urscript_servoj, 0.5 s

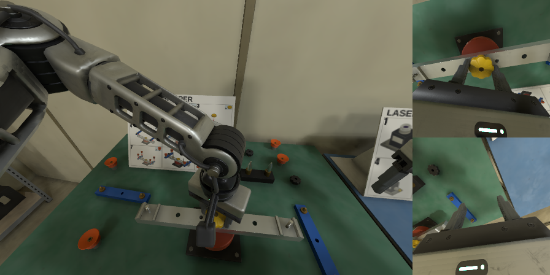R joints 79 90 -68 116 -85 101 -135, 331 -409 171, 0 0 -100, -31 -95 0, 70. L joints 113 11 -110 122 -78 65 81, 276 -2 107, 0 0 -100, 41 91 0, 50. Torso joints 418. Base. Head 5 38. Camera 126 8 454, 79 7 -61, 9 -100 0
servoj([1.3856, 1.5677, -1.1807, 2.0311, -1.4783, 1.7557, -2.3552]) # right
rq_move(93) # right
servoj([1.9755, 0.1858, -1.9204, 2.1373, -1.3599, 1.1397, 1.4141]) # left
rq_move(138) # left
set_torso([0.418])
set_base([0.000, 0.000, 0.0000])
set_head([0.0940, 0.6557])

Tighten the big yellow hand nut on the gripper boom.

servoj([1.3849, 1.5678, -1.1812, 2.0322, -1.4790, 1.7547, -2.3543]) # right
servoj([1.8979, 0.2063, -1.8599, 2.1366, -1.4088, 1.2255, 0.3410]) # left
rq_move(174) # left
set_base([0.000, 0.000, -0.0002])
